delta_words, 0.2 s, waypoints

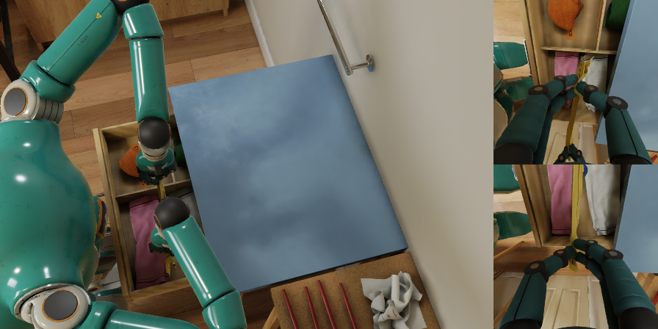R -122 1319 362, -9 100 -3, 96 10 27, 0, tips 0 -9 146, 12 4 147, -12 4 147. L -169 1317 550, -9 100 -3, 96 9 26, 0, tips 0 9 146, 12 -4 147, -12 -3 147. Base. Camera 2180, 4 91 41, 100 -5 0

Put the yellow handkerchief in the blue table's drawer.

R left 4 down 14 near 3 tipleft 1 open 1t500511495i500492497m500492496 L left 8 down 12 near 3 tipleft 1t500490495i500507497m500509496
